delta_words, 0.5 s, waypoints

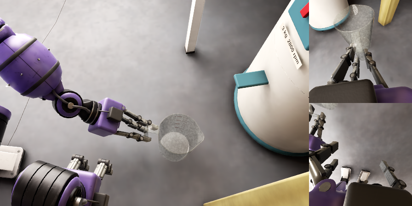R -141 629 33, 0 100 0, -16 0 -99, 128. L -26 799 240, 80 58 -15, -18 -1 -98, 21. Camera 906, 0 92 39, 100 0 0

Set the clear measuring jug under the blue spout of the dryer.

L right 98 away 56 ccw 11 close 11
